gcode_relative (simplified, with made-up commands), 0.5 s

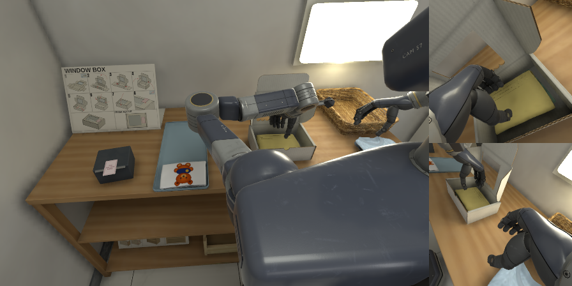R 440 -276 941, -13 32 -94, 82 57 8, 60, tips 15 9 125, 21 84 125, 5 84 126, -13 85 122, -28 87 109. L 518 -6 885, 0 0 -100, -100 0 0, 50, tips 15 -15 124, 21 -79 125, 4 -79 125, -12 -80 121, -28 -82 109. Base. Camera -138 299 1400, 76 -3 -65, -6 -100 -2

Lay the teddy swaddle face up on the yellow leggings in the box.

T1 G91 G1 X0.5 Y0.1 Z-0.2 A0.0 B0.0 C0.0 S60.2
T2 G91 G1 X-41.7 Y22.7 Z16.5 A0.0 B0.0 C0.0 S92.9
T2 M100 (thumb) 0.3 24.2 -0.9
T2 M100 (index) 0.0 -24.9 -1.4
T2 M100 (middle) 0.0 -23.7 -0.4
T2 M100 (ring) -0.2 -22.5 -0.5
T2 M100 (little) -0.1 -21.9 -6.7
